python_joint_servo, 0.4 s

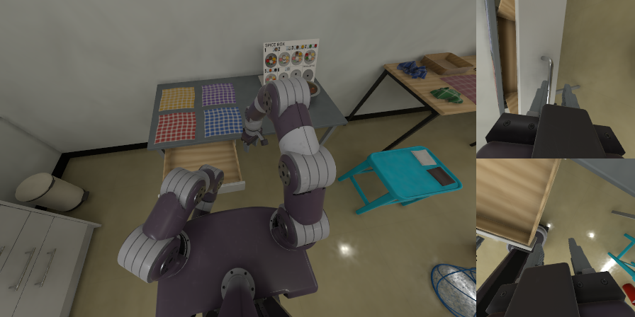R joints -4 32 22 91 0 34 -30, 479 -159 917, 1 0 -100, 56 -83 0, 50. L joints -34 77 54 103 18 -104 -69, 281 121 727, 78 -17 -60, -59 8 -80, 30. Torso joints 721. Base. Head -10 58. Camera 10 -12 1583, 52 -9 -85, -17 -99 0
right.servo_j([-0.070, 0.563, 0.383, 1.588, 0.007, 0.597, -0.526])
right.gripper.move(0.050)
left.servo_j([-0.593, 1.348, 0.940, 1.791, 0.313, -1.820, -1.206])
left.gripper.move(0.030)
torso.move(0.721)
base.move(0.000, 0.000, 0.000)
head.move(-0.173, 1.012)

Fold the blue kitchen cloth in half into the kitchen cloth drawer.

right.servo_j([-0.069, 0.560, 0.384, 1.592, 0.006, 0.595, -0.509])
left.servo_j([-0.610, 1.360, 0.945, 1.768, 0.345, -1.834, -1.190])
